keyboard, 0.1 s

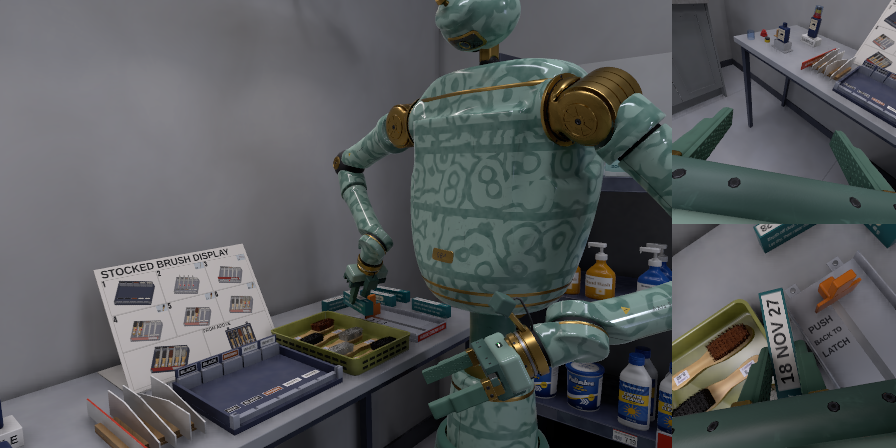R 52 418 1417, -23 86 46, 90 0 43, 25. L 130 335 675, -91 41 6, 10 8 99, 110. Base. Camera 1338, 0 14 99, 100 3 0

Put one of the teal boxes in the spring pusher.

R> d10 s1 e4 x25
